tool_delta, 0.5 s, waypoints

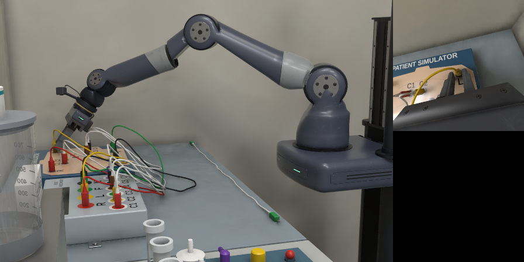R -413 316 1393, -58 79 -20, -32 0 95, 20. Base. Camera 1237, 0 20 98, 100 2 0

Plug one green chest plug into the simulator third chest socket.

R501500459500497497498 B500500500
